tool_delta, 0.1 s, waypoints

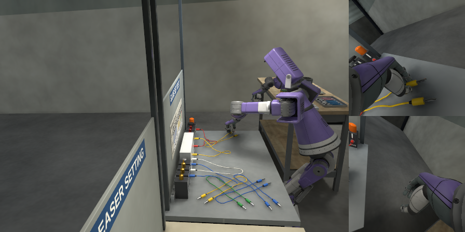R 680 674 2250, 0 100 0, -67 0 74, 26, tips 15 26 124, 24 67 125, 6 67 125, -10 40 66. L 429 867 2085, 3 100 4, 75 0 -66, 8, tips 14 -33 124, 24 -56 126, 7 -57 125, -10 -40 59. Base. Camera 899, -2 32 95, 100 5 0

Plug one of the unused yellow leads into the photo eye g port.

R500500500500500500499t500500500m500500500r500500500 L495501464500500500492t503483494i498509496m499506497r500499498 B500500500
